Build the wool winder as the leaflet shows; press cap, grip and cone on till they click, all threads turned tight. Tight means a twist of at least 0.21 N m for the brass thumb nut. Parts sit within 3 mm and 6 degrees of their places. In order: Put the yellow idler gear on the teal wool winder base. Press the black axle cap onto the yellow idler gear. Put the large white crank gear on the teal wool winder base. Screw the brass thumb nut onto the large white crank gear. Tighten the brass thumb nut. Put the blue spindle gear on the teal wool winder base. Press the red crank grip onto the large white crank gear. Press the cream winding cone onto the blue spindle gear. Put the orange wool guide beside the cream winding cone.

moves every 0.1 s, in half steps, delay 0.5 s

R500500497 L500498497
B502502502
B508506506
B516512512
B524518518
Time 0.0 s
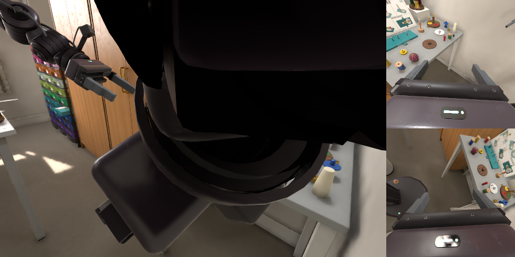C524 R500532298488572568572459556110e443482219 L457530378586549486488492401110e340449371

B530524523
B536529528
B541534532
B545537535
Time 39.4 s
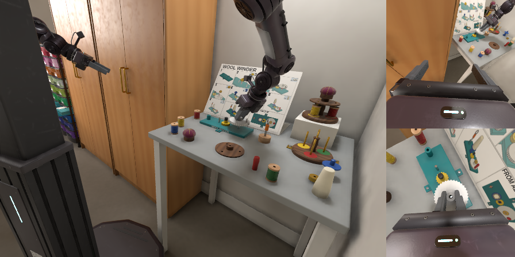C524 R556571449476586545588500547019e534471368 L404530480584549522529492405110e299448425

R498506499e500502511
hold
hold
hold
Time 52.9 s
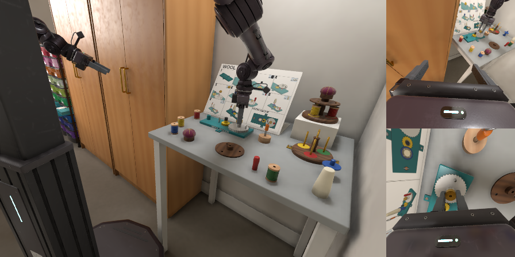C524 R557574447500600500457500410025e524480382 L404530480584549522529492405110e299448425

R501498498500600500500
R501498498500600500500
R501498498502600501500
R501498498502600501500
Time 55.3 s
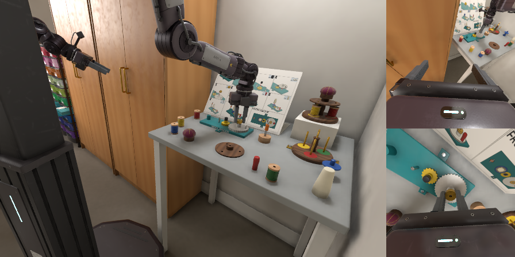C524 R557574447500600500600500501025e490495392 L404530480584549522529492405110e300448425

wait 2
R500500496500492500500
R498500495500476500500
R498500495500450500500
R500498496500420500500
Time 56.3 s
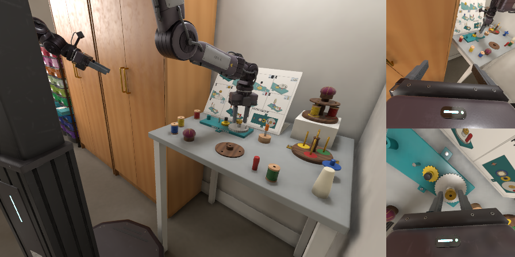C524 R557574447500600500599500515037e490495391 L404530480584549522529492405110e300448425

R499498497500396500500
R498498499500398500500
R501500498500396500500e542488493
R501500498499396502500
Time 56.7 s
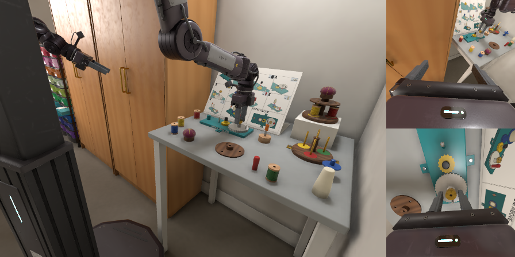C524 R557574447500600500554500584037e494495386 L404530480584549522529492405110e300448425

R501498498499396502500
R498498499502396501500
R499498497502396501500
R499498497500396500500
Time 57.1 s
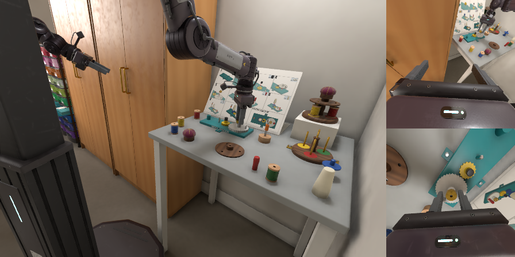C524 R557574447501600500476500597037e501494383 L404530480584549522529492405110e300448425

R501498498500398500500
R500498500500398500500
R500498500500396500500
R499498497500396500500
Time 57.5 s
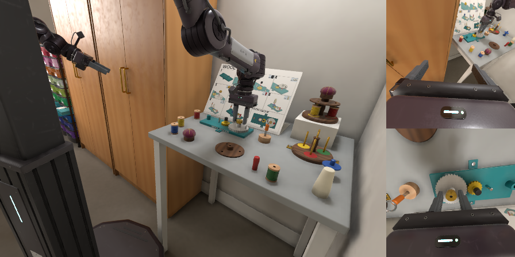C524 R557574447500600500418500558037e507491382 L404530480584549522529492405110e300448425

R499498497500396500500
R499498497500396500500
R500498500500396500500
R498498499500396500500
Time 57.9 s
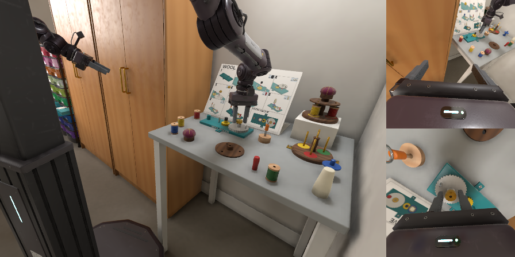C524 R557574447500600500404500471037e519484382 L404530480584549522529492405110e300448425

R499498497502396501500
R498498499502396501500
R498498499500396500500
R501496498500396500500
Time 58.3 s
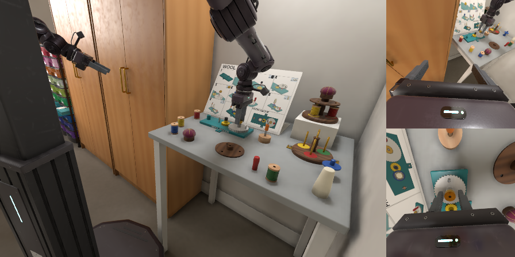C524 R557574447500600500455500411037e525479382 L404530480584549522529492405110e300448425

R501498498500396500500e511486509
R498498499500396500500
R496498498500394500500
R501496498503394499500
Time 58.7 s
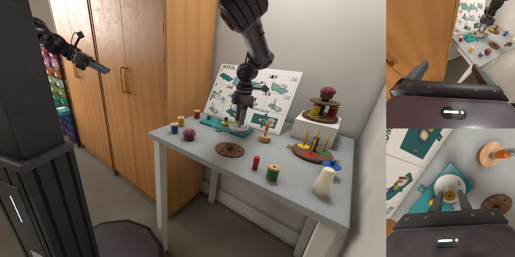C524 R557574447500600500534500406037e530474383 L404530480584549522529492405110e299448425

R499498497502396501500
R498498499500396500500
R498498499500420500500
R499498497500462500500
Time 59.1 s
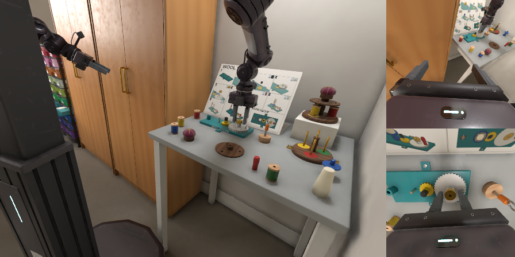C524 R557574447500600500587500450037e532472384 L404530480584549522529492405110e299448425

hold
hold
R499498497500502500482
hold
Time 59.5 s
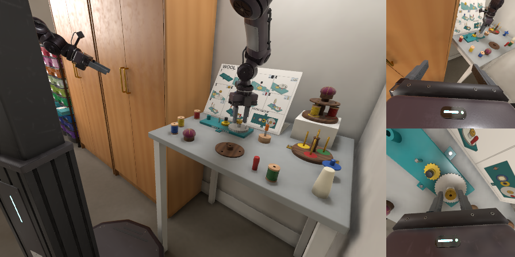C524 R557574447500600500595500532037e536466386 L404530480584549522529492405110e299448425

hold
hold
hold
hold
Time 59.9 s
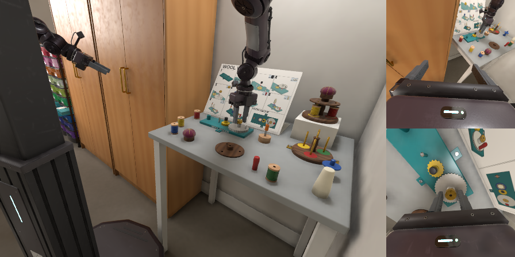C524 R557574447500600500594500535037e536466386 L404530480584549522529492405110e299448425

hold
hold
hold
hold
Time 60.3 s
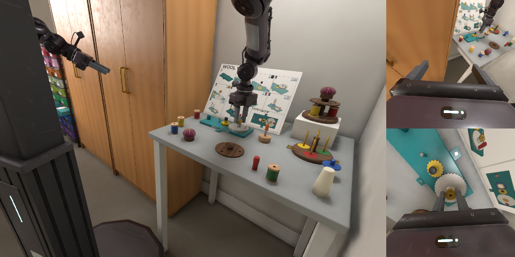C524 R557574447500600500594500535027e536466386 L404530480584549522529492405110e299448425

R498498499500542500500
R498500499500586500500
R498500499500600500500
R498498499500602500500e483522495
R500500500500602500500
R501500498500600500500
R501498498500600500500
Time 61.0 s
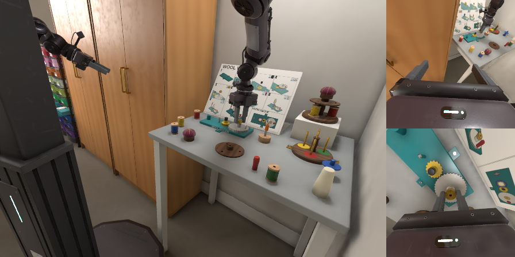C524 R557574447500600500598500522027e535467386 L404530480584549522529492405110e299448425

R503498499500602500500
R503498499500602500500
R503498497500602500500
R503500497501602498500
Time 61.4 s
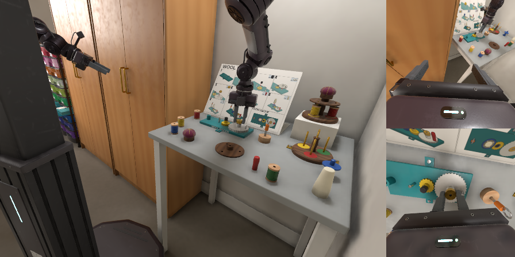C524 R556574447500600500580500439027e532472384 L404530480584549522529492405110e299448425

R504500495500600500500e477524497
R504498495500600500500
R502498494498602499500
R503498493498602499500
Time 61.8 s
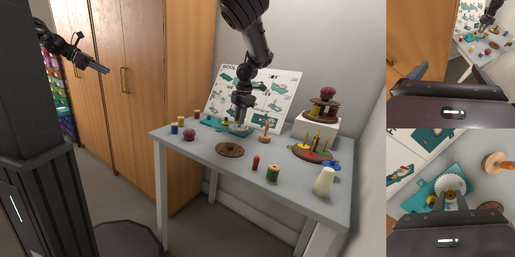C524 R556574447499600500514500401027e528476383 L404530480584549522529492405110e299448425

R503498493498600499500
R501500492498600499500
R501500492498600499500
R501498492497602501500e461524505
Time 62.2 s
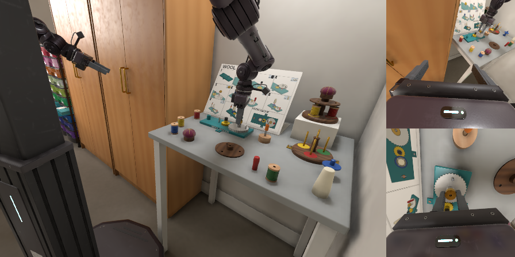C524 R556574448499600501449500414027e525480382 L404530480584549522529492405110e299448425

R499498491499602502500e458524507
R499498491499600502500
R499500491497600501500
R498498490497600501500
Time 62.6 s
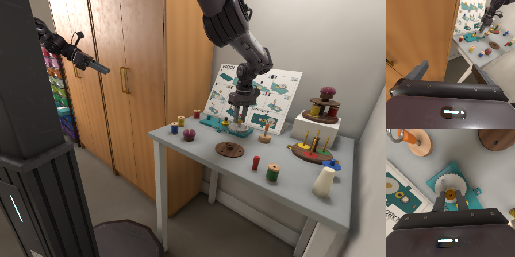C524 R557574448500600501403500475027e519484382 L404530480584549522529492405110e299448425

R497498492499602502500
R497498492499602502500
R497500492499600502500
R496500494499600502500
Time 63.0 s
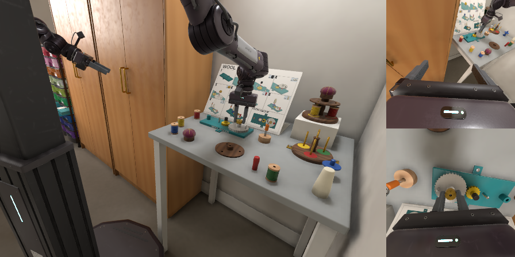C524 R557574448500600501419500559027e508491382 L404530480584549522529492405110e299448425

R496500494499600502500
R496500494499600502500
R496500494501600503500
R497500497501602503500
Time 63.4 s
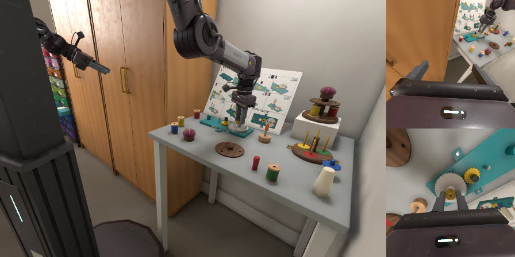C524 R557574448501600501475500597027e501494383 L404530480584549522529492405110e299448425

R497500497499602502500
R497500497500600500500
R499500497500592500500
R499500497499558502500
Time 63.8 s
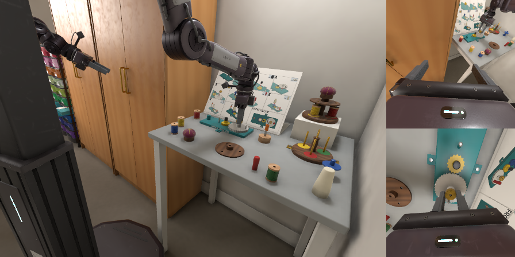C524 R557574447501600500558500581027e493496387 L404530480584549522529492405110e299448425

Re506498502
R499498497500502500500
hold
hold
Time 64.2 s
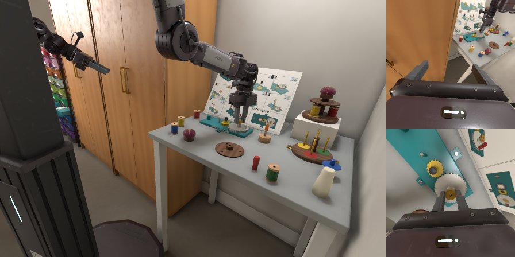C524 R557574447500600500596500526027e490496390 L404530480584549522529492405110e299448425

R499498497500500500510
hold
R499498497500498500500
hold
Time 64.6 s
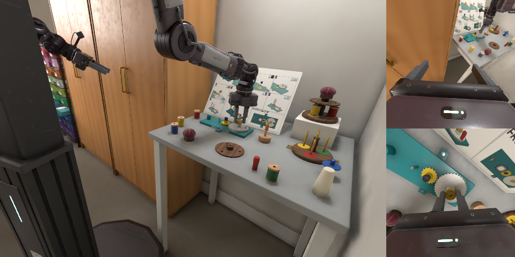C524 R557574447500600500600500501027e489496391 L404530480584549522529492405110e299448425

R501498498
hold
R501498503500492500500
R502498501500456500500
R501498498500418500500
R502500496500402500500
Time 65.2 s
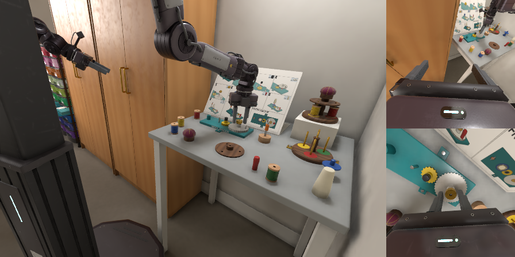C524 R556574446500600500600500501037e489496391 L404530480584549522529492405110e299448425

R499500497500400500500
R501498498502400501500
R500498500502400501500
R501500498500400500500
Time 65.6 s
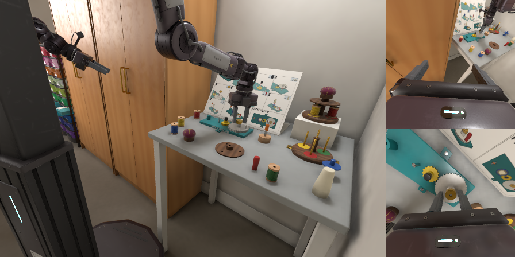C524 R557574447500600500597500524037e491496389 L404530480584549522529492405110e300448425

R499500497500400500500e535490489
R499498497500400500500
R499498497500400500500
R501498498502400501500
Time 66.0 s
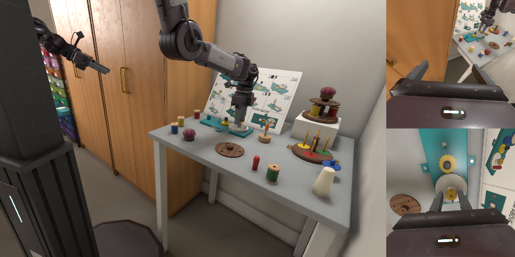C524 R557574447500600500560500580037e494496386 L404530480584549522529492405110e299448425

R501498498501400503500
R500498500500400500500
R500498500500402500500
R499500497500402500500
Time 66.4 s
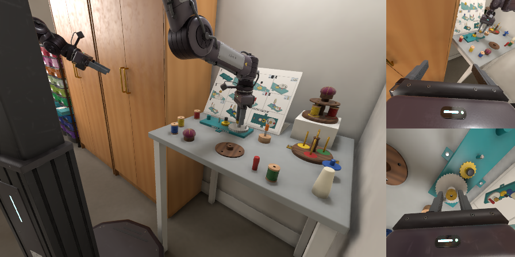C524 R557574447501600500486500599037e500494383 L404530480584549522529492405110e300448425

R499498497500400500500
R499498497500400500500
R501498498500400500500
R500498500500400500500
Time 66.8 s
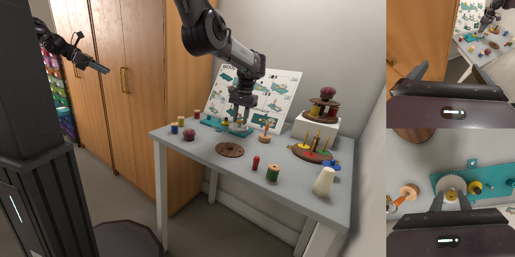C524 R557574447500600500420500560037e509490382 L404530480584549522529492405110e300448425

R498498499500400500500
R498498499500400500500
R499498497500400500500
R499498497502400501500
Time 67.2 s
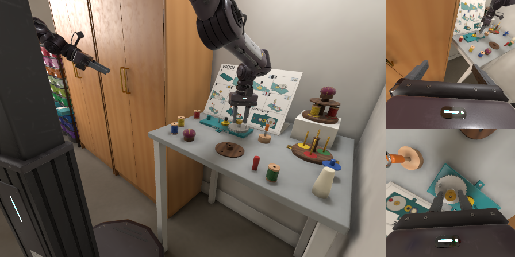C524 R557574447500600500401500487037e517485381 L404530480584549522529492405110e300448425

R499498497500400500500
R500498500500400500500
R500498500500400500500
R499498497500400500500
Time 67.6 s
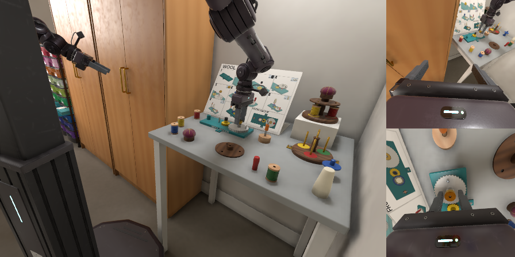C524 R557574447500600500438500421037e524480382 L404530480584549522529492405110e300448425

R498498499502400501500
R498498499502400501500e510488508
R498498499500398500500
R499498497500398500500
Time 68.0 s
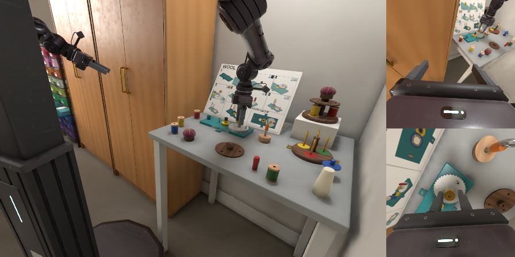C524 R557574447500600500521500402037e530474384 L404530480584549522529492405110e300448425

R499498497500400500500
R498498499500400500500
R501496498501406498500
R499498497502442501500
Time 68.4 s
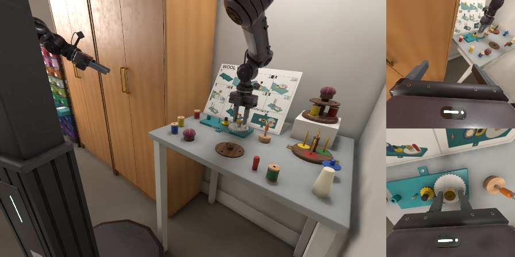C524 R557574447500600500584500445037e533471385 L404530480584549522529492405110e299448425

hold
hold
R498498499500500500482
hold
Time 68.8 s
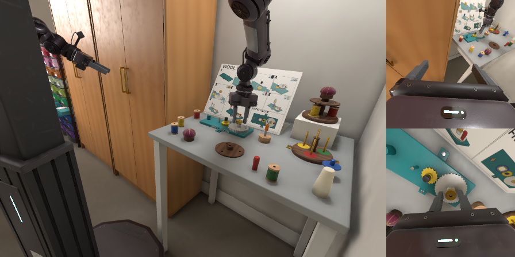C524 R557574447500600500599500510037e535467386 L404530480584549522529492405110e299448425

hold
hold
hold
hold
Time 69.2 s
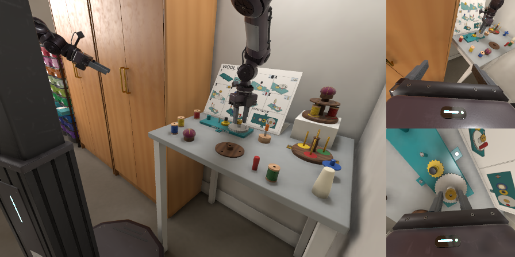C524 R557574447499600500594500535037e536466387 L404530480584549522529492405110e299448425

hold
hold
R499498497500544500500
R499498497500588500500
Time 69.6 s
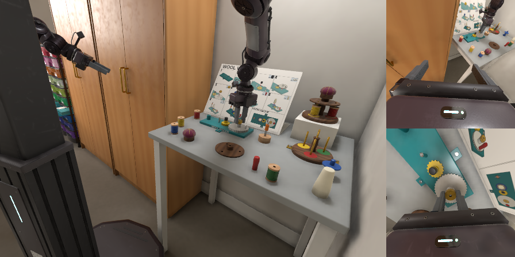C524 R557574447500600500593500536025e536466387 L404530480584549522529492405110e299448425

R499498497500600500500
R499498497500600500500e484522496
R499498497500602500500
R499498497500602500500
R501498498500602500500
R502498496500600500500
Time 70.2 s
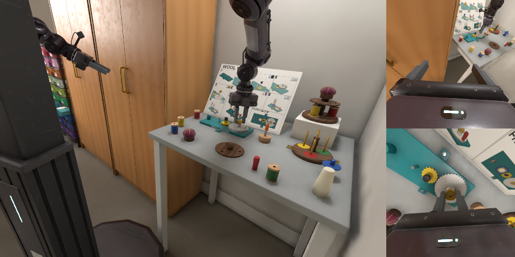C524 R557574447500600500600500494025e535468386 L404530480584549522529492405110e299448425

R502498496499600502500
R502498496499602502500
R502498496500602500500
R502498496500600500500e477524499
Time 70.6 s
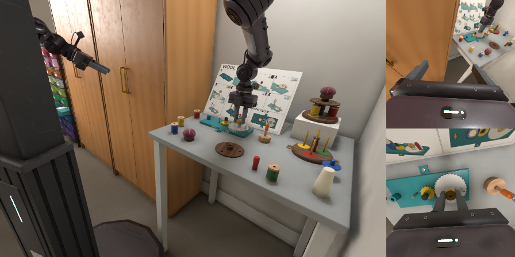C524 R556574447500600500559500419025e531473384 L404530480584549522529492405110e299448425

R502498494500600500500
R502498494500602500500
R502498494500602500500
R500498494500600500500
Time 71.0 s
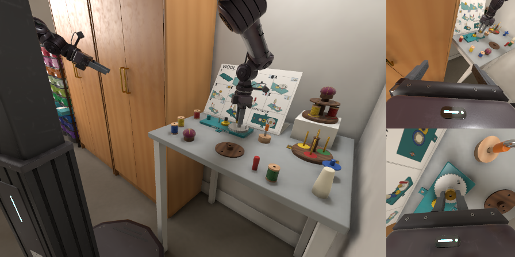C524 R556574447500600500485500401025e528477383 L404530480584549522529492405110e299448425

R500498494499602502500
R500498494499602502500
R500498494500600500500
R500498494499600502500
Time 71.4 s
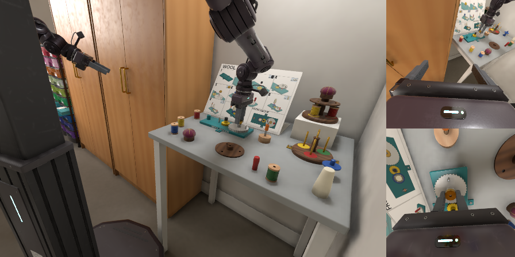C524 R556574448500600501426500433025e524481382 L404530480584549522529492405110e299448425

R499498493499602502500
R499498493499602502500
R499498493499600502500
R499498493499600502500
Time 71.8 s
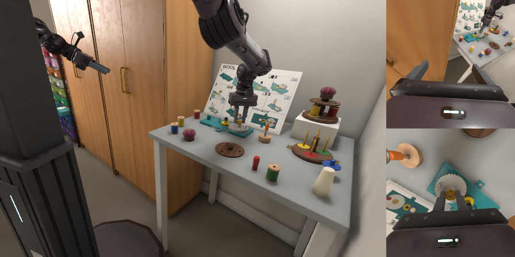C524 R557574448500600501401500514025e516487381 L404530480584549522529492405110e299448425

R499498493499600502500
R499498493499600502500
R498498495499602502500
R498498495499602502500
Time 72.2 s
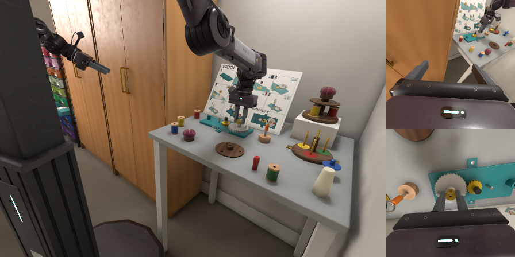C524 R557574448500600501440500580025e507491382 L404530480584549522529492405110e299448425

R498498495501600503500
R498498495501600503500
R498498495500602500500
R498498495500602500500
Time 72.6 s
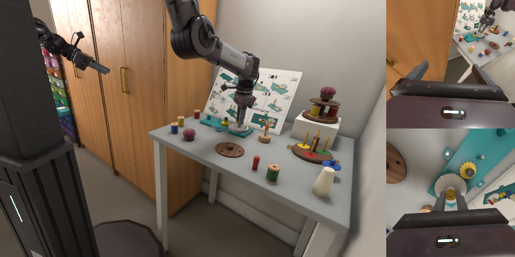C524 R557574447501600500503500600025e501494383 L404530480584549522529492405110e299448425

R500498496499602502500
R500498496499594502500
R500498496500558500500
hold
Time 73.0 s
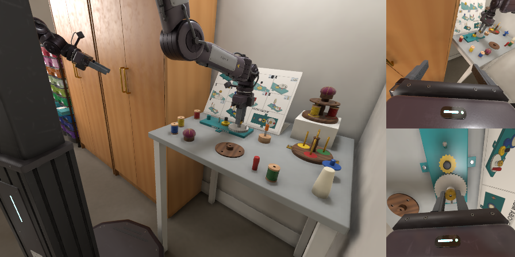C524 R557574447500600500573500569025e494496386 L404530480584549522529492405110e299448425

hold
hold
R500498496500500500512
hold
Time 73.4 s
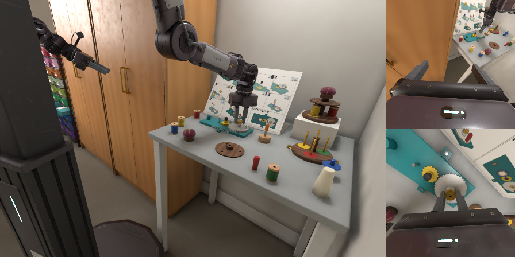C524 R557575447500600500600500504025e490495391 L404530480584549522529492405110e299448425

R500498496500498500500
hold
hold
hold
R501498503500476500500
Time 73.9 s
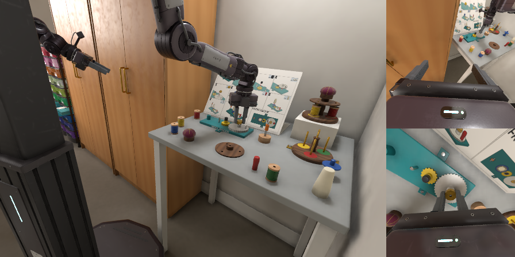C524 R557575447500600500600500500025e489495391 L404530480584549522529492405110e299448425

R501498503500434500500
R502498501500406500500
R501498498502400501500
R499500497502400501500e523498481
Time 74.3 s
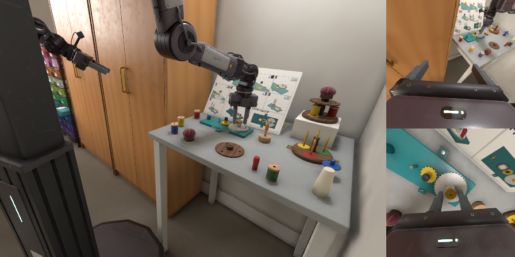C524 R557575446500600500600500500037e489496391 L404530480584549522529492405110e299448425

R501498498500400500500
R501498498500400500500
R500500500502400501500
R499500497502400501500
